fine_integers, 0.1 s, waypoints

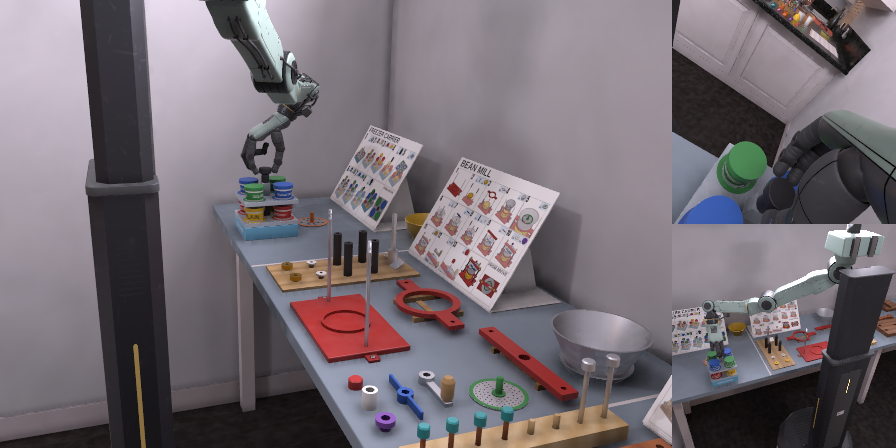R 284 596 197, 0 0 -100, -100 8 0, 38, tips 19 28 149, 30 85 150, 8 85 150, -13 48 80. Base. Camera -120 -1259 600, 31 91 -29, 95 -32 2
28416,59605,19750,-21325,23038,52,3819,1948,2762,14885,3034,8496,14998,806,8487,14967,-1317,4837,7980,0,0,0

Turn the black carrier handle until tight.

28499,59566,19728,-19805,24343,37,1586,1949,2853,14910,3036,7072,15003,807,7159,14971,-1319,4836,7990,-4,-2,-7
